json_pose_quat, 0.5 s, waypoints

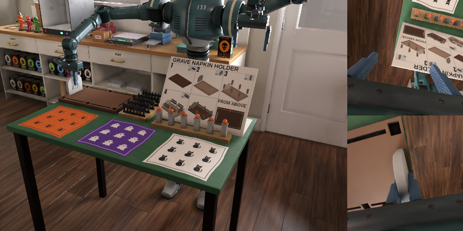R 407 -546 75, 0 0 -100, 1 -100 0, 14. L 374 371 374, 0 0 -100, 0 -100 0, 110. Base. Camera 1627 619 634, -82 -38 -42, -43 90 2
{"right": {"position": [0.407, -0.546, 0.075], "rotation": [0.001, 1.000, 0.007, -0.001], "gripper": 0.014}, "left": {"position": [0.374, 0.371, 0.374], "rotation": [0.000, -1.000, -0.001, 0.000], "gripper": 0.110}, "base": [0.000, 0.000, 0.000]}

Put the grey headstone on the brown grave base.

{"right": {"position": [0.407, -0.546, 0.078], "rotation": [0.000, 1.000, 0.007, 0.001], "gripper": 0.000}, "left": {"position": [0.374, 0.371, 0.373]}}
